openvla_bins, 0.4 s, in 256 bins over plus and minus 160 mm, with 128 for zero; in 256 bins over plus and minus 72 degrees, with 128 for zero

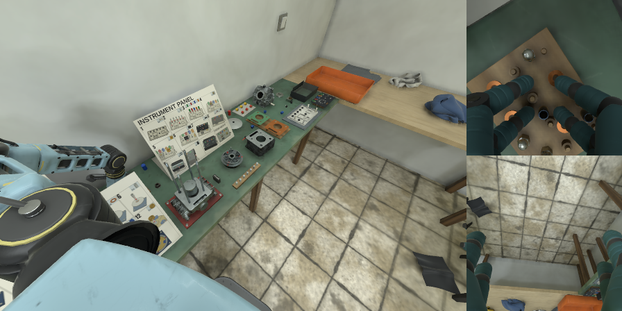R 482 171 283, 17 40 90, -85 -39 34, 112, tips 19 -66 131, 19 66 131, -19 66 131, -19 -66 131. L -473 159 729, -28 69 66, -28 -72 63, 19, tips 19 18 131, 19 -18 131, -19 -18 131, -19 18 131. Base. Head 31 49. Camera 1464, 0 -66 -75

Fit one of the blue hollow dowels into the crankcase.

128 128 128 128 128 128 255 128 128 128 128 128 128 128 128 128 128 128 128 129 128 128 128 128 128 46 128 128 128 128 128 128 128 128 128 128 128 128 128 128 128 128 128
